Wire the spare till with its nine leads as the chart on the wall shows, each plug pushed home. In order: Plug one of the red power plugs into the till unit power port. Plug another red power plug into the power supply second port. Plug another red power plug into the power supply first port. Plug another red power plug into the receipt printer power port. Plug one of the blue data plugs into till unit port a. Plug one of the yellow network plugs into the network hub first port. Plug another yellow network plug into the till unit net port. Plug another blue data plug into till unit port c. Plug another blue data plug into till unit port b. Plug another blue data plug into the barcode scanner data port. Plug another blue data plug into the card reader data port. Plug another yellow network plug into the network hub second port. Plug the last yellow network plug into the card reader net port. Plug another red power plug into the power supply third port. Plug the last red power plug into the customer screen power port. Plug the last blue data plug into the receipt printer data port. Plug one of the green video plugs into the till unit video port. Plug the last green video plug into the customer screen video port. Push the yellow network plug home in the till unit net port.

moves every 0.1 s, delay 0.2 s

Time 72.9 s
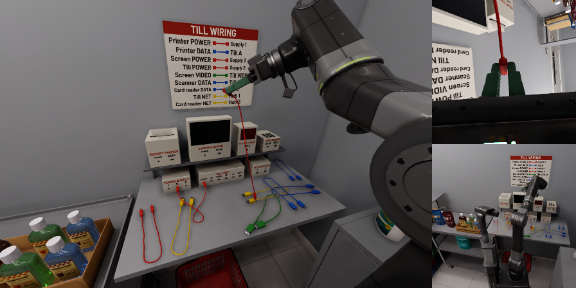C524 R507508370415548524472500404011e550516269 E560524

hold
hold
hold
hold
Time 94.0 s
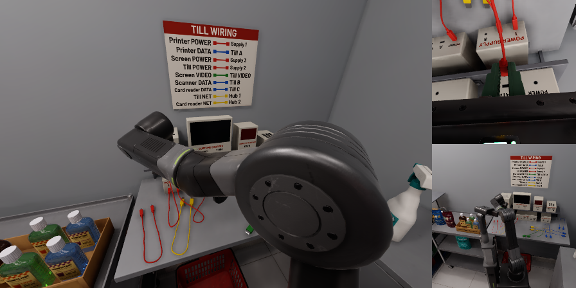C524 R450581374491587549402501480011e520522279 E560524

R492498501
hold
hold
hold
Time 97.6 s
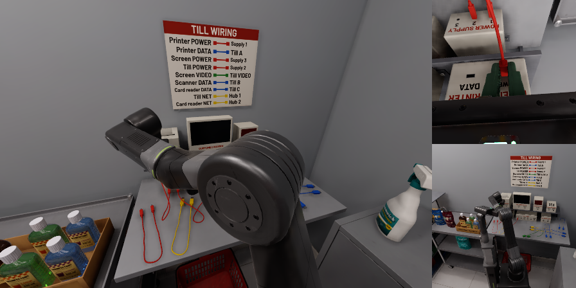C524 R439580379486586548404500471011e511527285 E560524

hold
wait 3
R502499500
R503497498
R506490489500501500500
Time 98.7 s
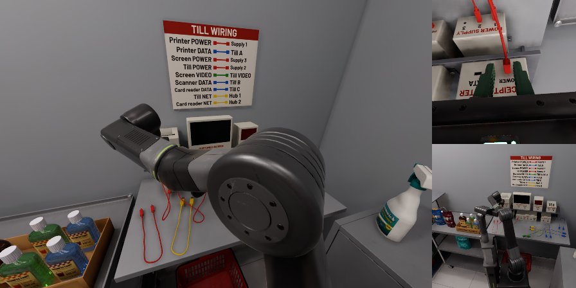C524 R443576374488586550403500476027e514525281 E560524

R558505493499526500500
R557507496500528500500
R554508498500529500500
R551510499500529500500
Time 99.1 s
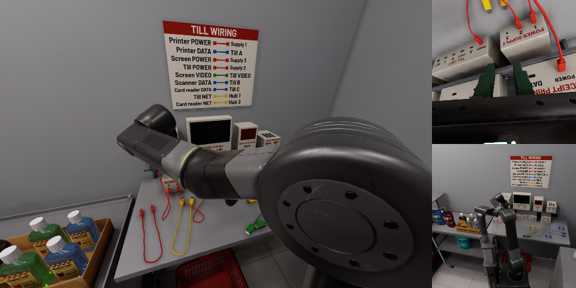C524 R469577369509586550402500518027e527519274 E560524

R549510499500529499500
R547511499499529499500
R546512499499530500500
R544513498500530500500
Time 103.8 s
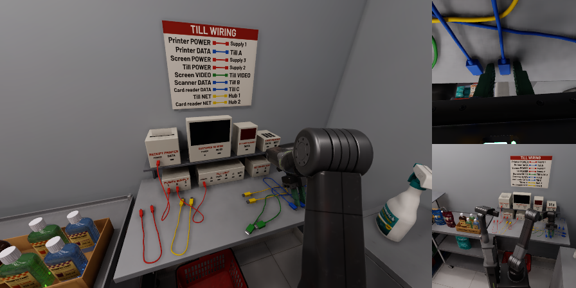C524 R592625368520586454592500539027e556534316 E560524

hold
hold
R500499499
hold
hold
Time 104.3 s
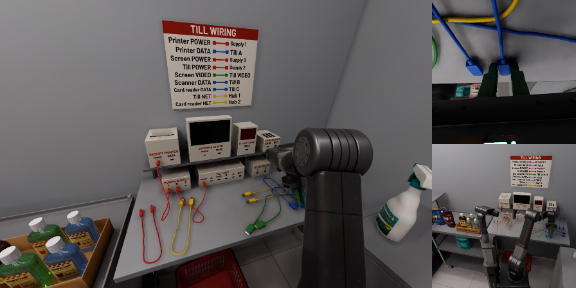C524 R592625368520586454592500539016e556534316 E560524

R500492499500497500500
R500478499500493500500
R499467499500486500500
R499462498500477500500
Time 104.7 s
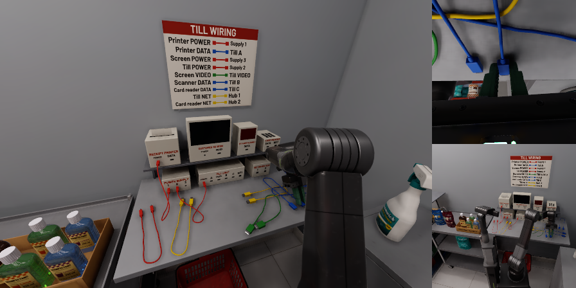C524 R592622368521586454591500542016e556534315 E560524

R498463498500472500500
R498465498500471500500
R498467498500471500500
R498468497500470500500
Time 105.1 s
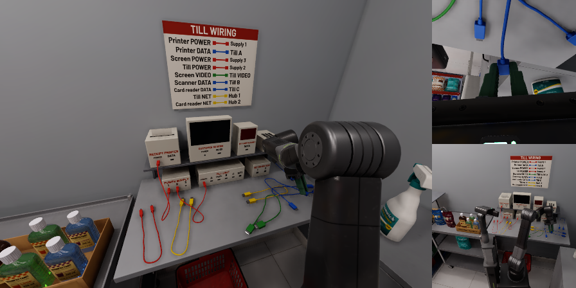C524 R592607368535587465570500571016e553528305 E560524

R497470497500470500500
R497471497500471500500
R497472498500471500500
R497473497500471500500
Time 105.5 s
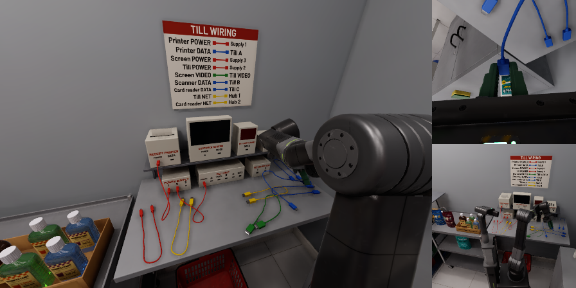C524 R591591367548587487526501597016e549520287 E560524

R497473496500471500500
R496473497501470500500
R496474497501470500500
R496474496500471500500
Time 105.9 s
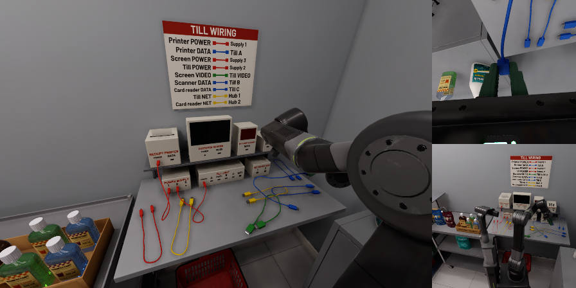C524 R589579366549586510481500598016e549517271 E560524

R495474496500471500500
R494475496501470500500
R494474495501470499500
R493474495501471498500
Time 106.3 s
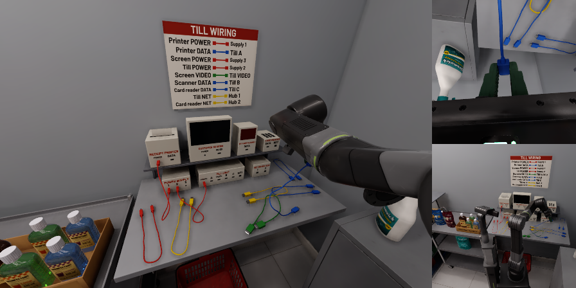C524 R586568365540586531439500579016e550516256 E560524

R491474495502471498500
R490474494503470499500
R488475493503470499500
R485475493503471499500
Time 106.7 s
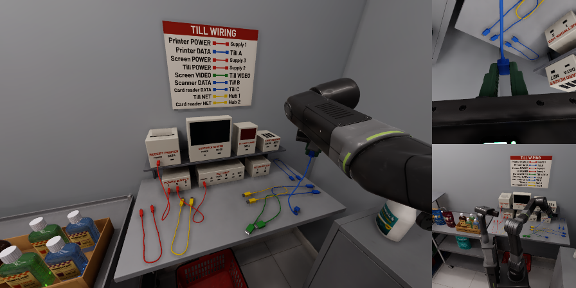C524 R583557363524584549410500545016e549516245 E560524

R482476491503471499500
R478477489504470500500
R472478488504471500500
R465481486503473500500
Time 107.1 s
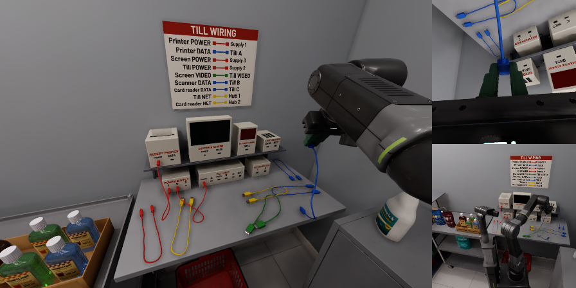C524 R576547360504581558400500507016e548517239 E560524

R455485482502479501500
R445488479501490501500
R441493477
R443497479
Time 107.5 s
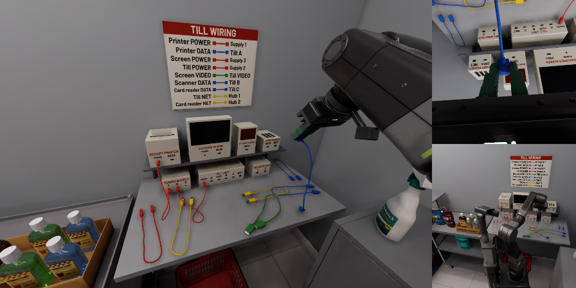C524 R558540352483579559404500472016e548518232 E560524

R445501481
R445504482
R444506484
R441512486498500500500
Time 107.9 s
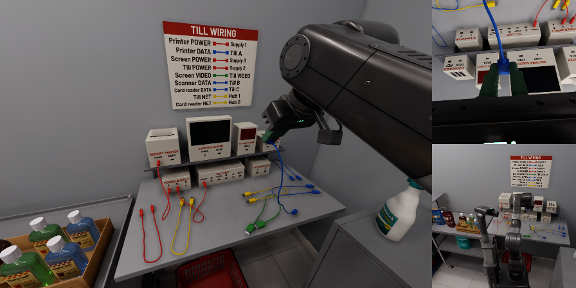C524 R533539343483579559404501472016e563521224 E560524

R440520490496500500500
R450534501495500499500
R464548514493500499500
R481555527493500499500
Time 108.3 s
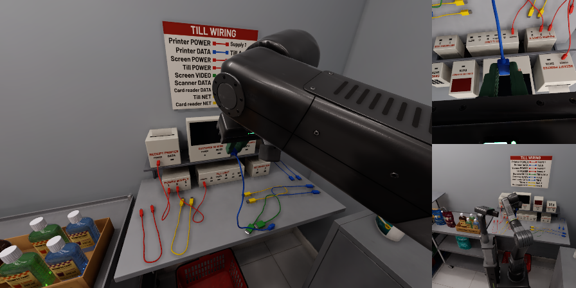C524 R508545338484581557404500472016e574521234 E560524

R495555536494500499500
R502554541496500499500
R503553544
R502551545
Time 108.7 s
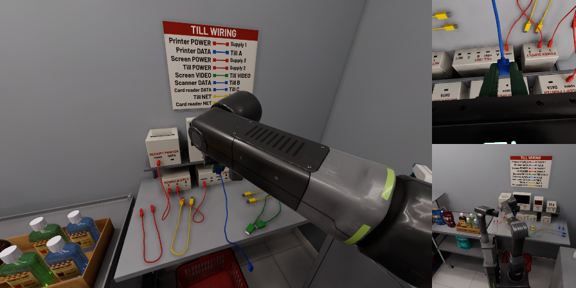C524 R500572352485587548404499471016e558516247 E560524

R500551545
R497551544
R495551544
R494550542
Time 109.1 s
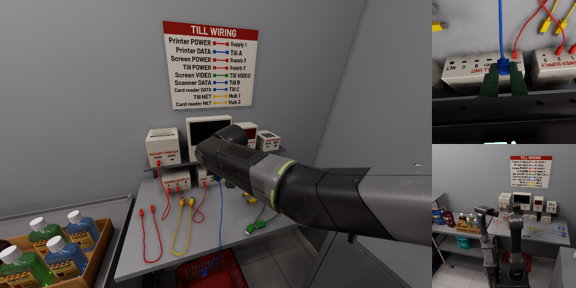C524 R500592369485587547404500471016e548516259 E560524

R493547538
R494538530
R496528522
R498515512
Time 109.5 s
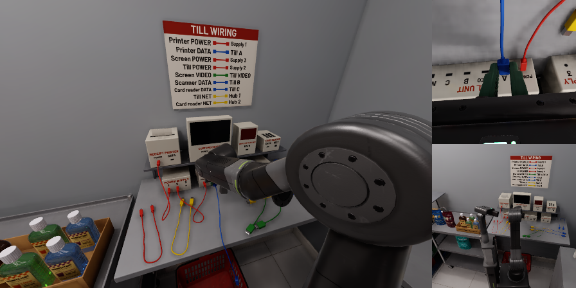C524 R496614388486587547404500472016e533520283 E560524

R500505504
hold
hold
hold
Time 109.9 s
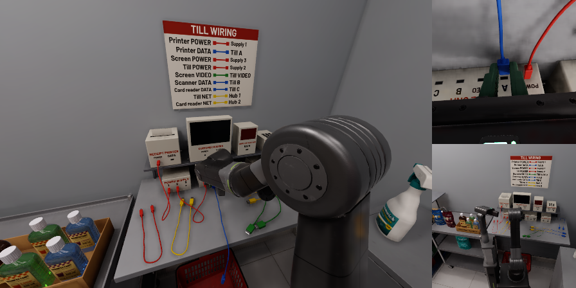C524 R495618391486587548404500472016e531522287 E560524

hold
R501499500
R502499500
hold
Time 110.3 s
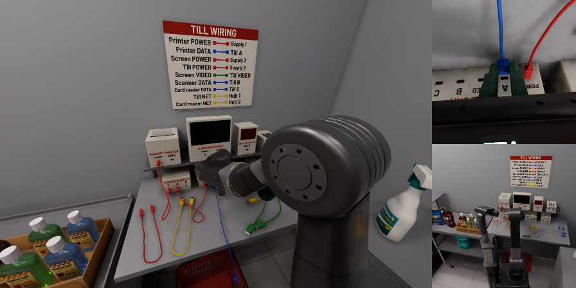C524 R495618391486587548404500472016e531522288 E560524

R501500500
hold
hold
hold
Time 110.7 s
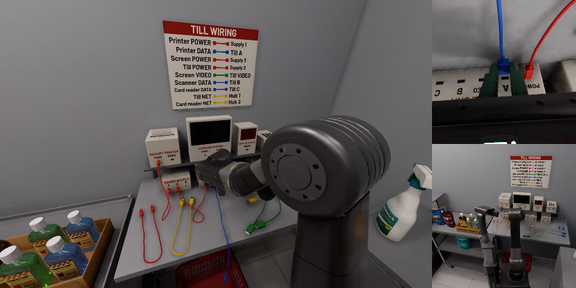C524 R495619391486587548404500472016e531522288 E560524

hold
hold
hold
hold
